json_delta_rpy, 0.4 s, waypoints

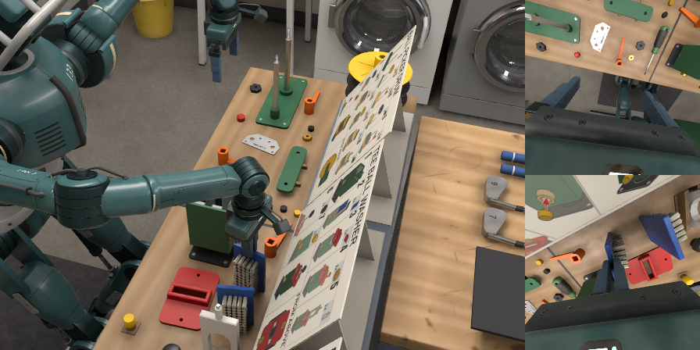R 569 -84 132, 0 1 -100, -20 -98 -1, 7. L 380 313 299, 0 0 -100, 0 -100 0, 110. Base. Camera 824 -864 1137, -20 69 -69, 96 29 1

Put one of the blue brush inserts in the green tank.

{"right": {"position": {"x": -9.6, "y": 11.3, "z": 108.1}, "rotation": {"roll": -0.1, "pitch": 0.3, "yaw": -26.5}, "grip": 0.00}, "base": {"forward": -0.3, "left": 0.3, "turn_left": 0.0}}
